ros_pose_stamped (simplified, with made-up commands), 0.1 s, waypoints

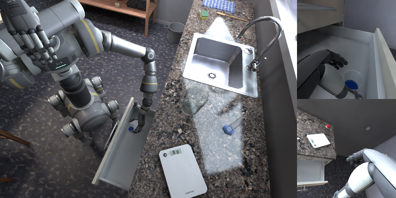R 432 -2 782, 0 0 -100, 100 0 0, 81, tips 13 -10 103, 18 89 104, 3 90 105, -11 90 102, -24 88 86. L 503 202 64, -20 -71 -68, -96 28 -1, 73, tips 13 3 105, 18 -81 106, 3 -83 105, -10 -84 102, -24 -84 88. Camera 852 15 1070, -40 35 -85, 58 81 6
right_pose: {position: {x: 0.4319, y: -0.0015, z: 0.7824}, orientation: {x: -0.707, y: -0.707, z: 0.000, w: 0.000}}
right_gripper: {position: 0.0806}
right_thumb: {thumb_x: 0.0125, thumb_y: -0.0103, thumb_z: 0.1033}
right_index: {index_x: 0.0178, index_y: 0.0890, index_z: 0.1043}
right_middle: {middle_x: 0.0033, middle_y: 0.0896, middle_z: 0.1053}
right_ring: {ring_x: -0.0106, ring_y: 0.0899, ring_z: 0.1022}
right_little: {little_x: -0.0237, little_y: 0.0878, little_z: 0.0858}
left_pose: {position: {x: 0.5031, y: 0.2017, z: 0.0645}, orientation: {x: 0.547, y: -0.735, z: 0.245, w: 0.317}}
left_gripper: {position: 0.0726}
left_thumb: {thumb_x: 0.0129, thumb_y: 0.0033, thumb_z: 0.1046}
left_index: {index_x: 0.0176, index_y: -0.0806, index_z: 0.1056}
left_middle: {middle_x: 0.0034, middle_y: -0.0833, middle_z: 0.1052}
left_ring: {ring_x: -0.0105, ring_y: -0.0836, ring_z: 0.1021}
left_little: {little_x: -0.0235, little_y: -0.0840, little_z: 0.0880}

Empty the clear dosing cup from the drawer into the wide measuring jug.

right_pose: {position: {x: 0.4317, y: -0.0016, z: 0.7825}, orientation: {x: -0.707, y: -0.707, z: 0.000, w: 0.000}}
left_pose: {position: {x: 0.5001, y: 0.1889, z: 0.0397}, orientation: {x: 0.542, y: -0.736, z: 0.241, w: 0.325}}
left_gripper: {position: 0.0569}
left_thumb: {thumb_x: 0.0129, thumb_y: -0.0059, thumb_z: 0.1044}
left_index: {index_x: 0.0176, index_y: -0.0742, index_z: 0.1054}
left_middle: {middle_x: 0.0035, middle_y: -0.0751, middle_z: 0.1052}
left_ring: {ring_x: -0.0104, ring_y: -0.0753, ring_z: 0.1021}
left_little: {little_x: -0.0235, little_y: -0.0794, little_z: 0.0897}
